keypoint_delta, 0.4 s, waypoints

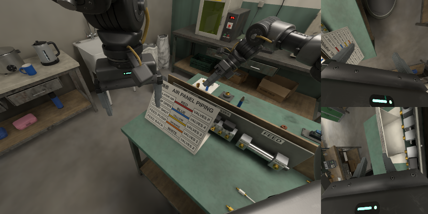R 226 383 546, -62 78 -6, 58 51 64, 45. L -67 240 248, 0 100 0, -97 0 -26, 110. Base. Head -15 45. Camera 750, 0 70 71, 100 0 0

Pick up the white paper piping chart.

R472534557499500503500499503 L500500499 B500500500
